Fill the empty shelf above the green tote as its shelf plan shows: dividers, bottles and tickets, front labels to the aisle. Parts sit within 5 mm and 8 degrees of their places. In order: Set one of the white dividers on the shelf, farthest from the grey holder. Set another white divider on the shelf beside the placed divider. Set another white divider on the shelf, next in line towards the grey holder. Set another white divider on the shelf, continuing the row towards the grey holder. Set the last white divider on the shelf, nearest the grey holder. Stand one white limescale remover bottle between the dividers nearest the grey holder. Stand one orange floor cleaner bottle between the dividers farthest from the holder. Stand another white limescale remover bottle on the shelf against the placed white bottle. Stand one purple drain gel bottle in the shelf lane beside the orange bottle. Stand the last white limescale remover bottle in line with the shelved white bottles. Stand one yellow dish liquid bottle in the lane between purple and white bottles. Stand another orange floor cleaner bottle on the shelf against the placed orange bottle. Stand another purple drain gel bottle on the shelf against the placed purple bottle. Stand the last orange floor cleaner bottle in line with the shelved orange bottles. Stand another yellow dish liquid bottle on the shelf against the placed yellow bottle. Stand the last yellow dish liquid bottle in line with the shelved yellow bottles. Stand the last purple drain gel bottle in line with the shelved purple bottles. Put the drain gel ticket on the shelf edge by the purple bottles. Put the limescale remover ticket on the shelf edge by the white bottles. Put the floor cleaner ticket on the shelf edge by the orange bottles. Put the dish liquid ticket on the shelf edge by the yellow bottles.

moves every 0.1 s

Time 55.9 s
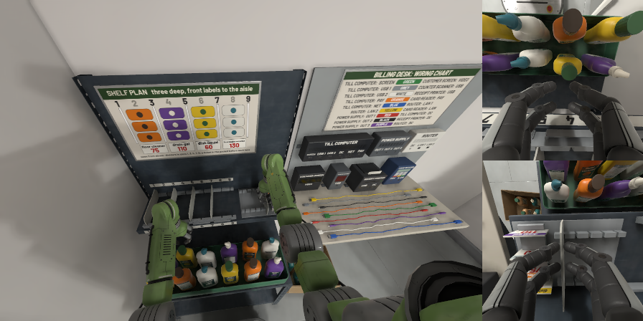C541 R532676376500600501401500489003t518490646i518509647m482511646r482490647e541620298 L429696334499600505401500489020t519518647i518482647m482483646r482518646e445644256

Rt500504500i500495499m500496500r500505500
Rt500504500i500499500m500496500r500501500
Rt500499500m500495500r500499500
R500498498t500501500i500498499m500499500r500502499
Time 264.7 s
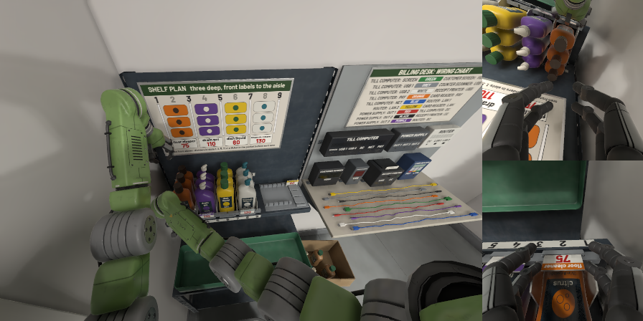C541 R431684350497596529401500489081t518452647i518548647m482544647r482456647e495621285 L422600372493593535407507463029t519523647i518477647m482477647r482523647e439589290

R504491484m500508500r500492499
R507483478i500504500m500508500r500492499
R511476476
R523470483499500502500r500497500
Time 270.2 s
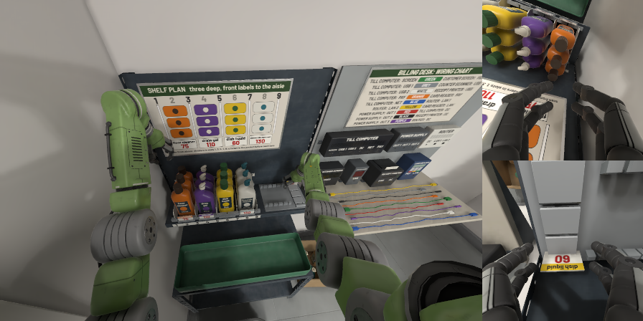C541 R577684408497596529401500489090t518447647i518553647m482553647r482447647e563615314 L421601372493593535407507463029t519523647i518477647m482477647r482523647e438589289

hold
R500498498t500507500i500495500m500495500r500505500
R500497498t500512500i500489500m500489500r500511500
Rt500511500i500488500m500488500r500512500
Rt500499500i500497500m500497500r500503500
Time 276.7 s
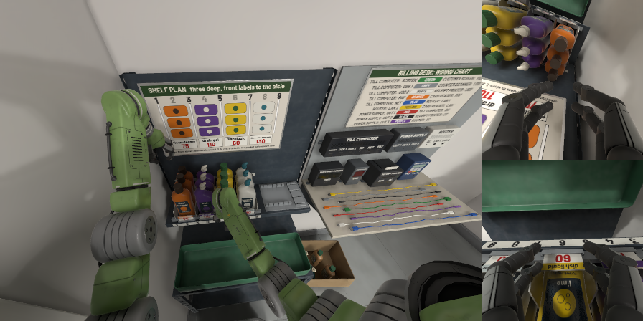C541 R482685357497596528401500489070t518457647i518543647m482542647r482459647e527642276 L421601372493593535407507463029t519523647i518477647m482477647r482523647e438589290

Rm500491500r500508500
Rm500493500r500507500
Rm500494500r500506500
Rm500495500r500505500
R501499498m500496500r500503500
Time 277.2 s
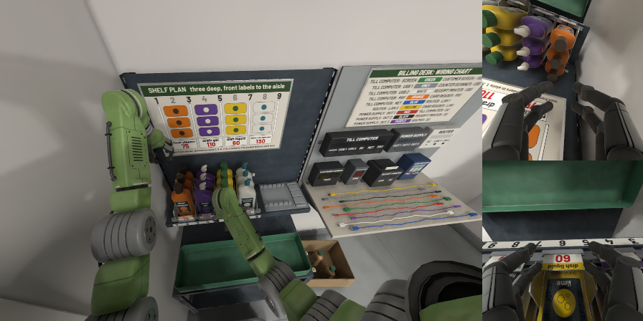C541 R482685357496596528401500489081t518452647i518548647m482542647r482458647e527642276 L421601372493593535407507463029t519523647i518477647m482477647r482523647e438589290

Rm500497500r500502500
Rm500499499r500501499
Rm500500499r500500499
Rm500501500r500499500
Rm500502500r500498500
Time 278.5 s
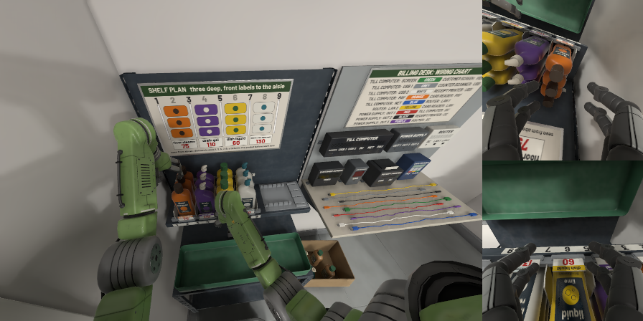C541 R488678347497596526401500489081t518451647i518548647m482548647r482452647e530644271 L426621360494596528407506462077t519547647i518454647m482454647r482546647e441601280

R546494491493500499500 L514553466493500499500
R555496493492500499500 L514554466493500499500
R558497493492500499500 L514555466493500499500
R554497493493500499500 L513554465493500499500
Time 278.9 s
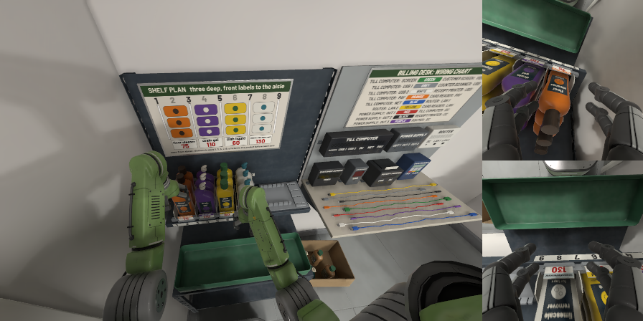C541 R507677344497598517401499489081t518451647i518548647m482548647r482452647e538644267 L431641347496598520408504462079t519548647i518453647m482452647r482548647e444616266

R544497494494500499500 L512553465494500498500
R533498495495500499500 L512553465494500498500
R521499497 L512552466494500499500e506522468
R512500498 L511550467495500499500
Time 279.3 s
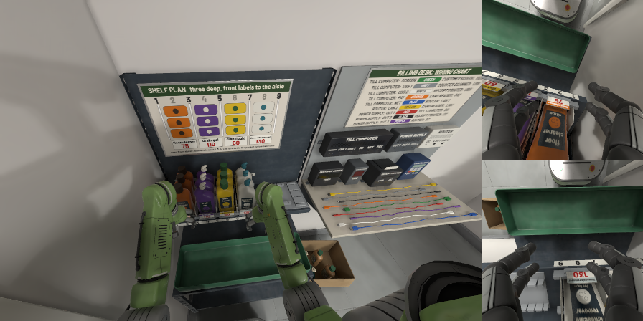C541 R522676342497599511401498489081t518451647i518548647m482548647r482452647e542643266 L436666331497599511408502462079t519548647i518453647m482452647r482548647e447627253

Re501493500 L509541473496500498500
L507531479497500499500
L505519487498500499500
L503511492
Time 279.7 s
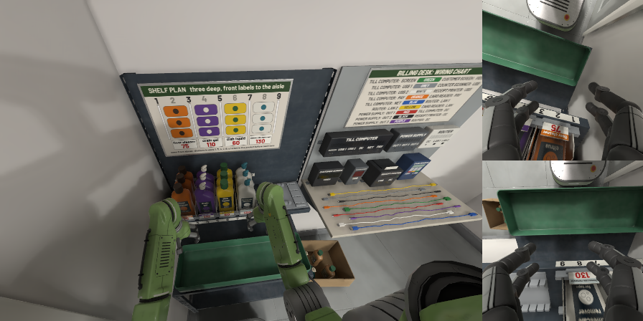C541 R523676342498599511401499489081t518451647i518548647m482548647r482452647e542642266 L439678323499600507408502462079t519548647i518453647m482452647r482548647e448633244

L501504497
hold
hold
hold
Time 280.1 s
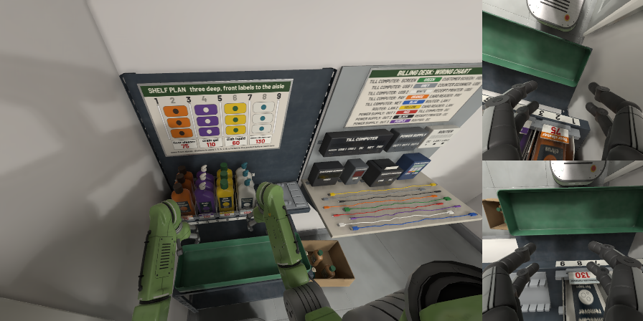C541 R523676342498599511401499489081t518451647i518548647m482548647r482452647e542642266 L439679323499600507408502462079t519548647i518453647m482452647r482548647e448633243

hold
hold
hold
hold
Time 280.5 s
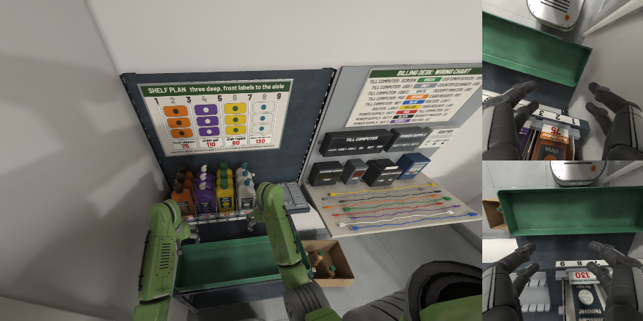C541 R523676342498599511401499489081t518451647i518548647m482548647r482452647e542642266 L439679323499600507408502462079t519548647i518453647m482452647r482548647e448633244

hold
hold
hold
hold
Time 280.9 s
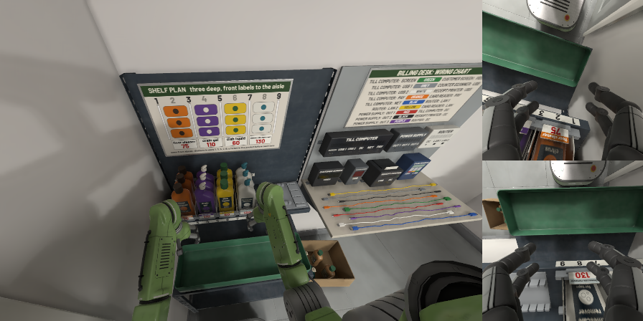C541 R523676342498599511401499489081t518451647i518548647m482548647r482452647e542642266 L439679323499600507408502462079t519548647i518453647m482452647r482548647e448633244

done
